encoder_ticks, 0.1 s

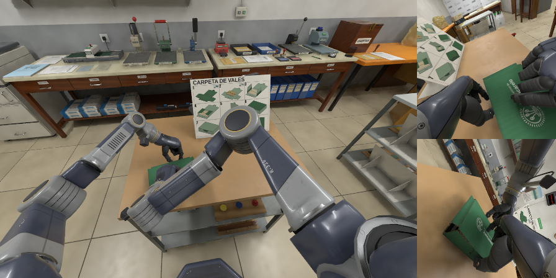R joints -19 89 -118 89 42 -96 98, 446 74 42, 32 -39 -86, 94 22 25, 46, tips 16 4 124, 15 88 126, 6 44 75, -10 40 66, -21 39 60. L joints 23 67 -69 51 98 -80 -52, 553 75 31, -26 -5 -97, -22 98 0, 10, tips 15 -29 124, 15 -65 126, 7 -44 74, -10 -40 66, -22 -39 60. Torso joints 497. Base. Camera 114 -11 582, 70 -10 -70, -14 -99 0
1837,3060,703,3056,2524,950,3166,46,16,4,124,15,88,126,6,44,75,-10,40,66,-21,39,60,2312,2813,1261,2631,3157,1139,1457,10,15,-29,124,15,-65,126,7,-44,74,-10,-40,66,-22,-39,60,497,0,0,2048

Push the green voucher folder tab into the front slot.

1838,3059,702,3054,2522,953,3166,31,18,10,124,15,89,126,6,43,75,-10,40,66,-21,39,60,2313,2813,1261,2633,3158,1139,1458,10,17,-29,124,15,-65,125,6,-44,74,-10,-40,66,-21,-39,60,497,0,0,2048
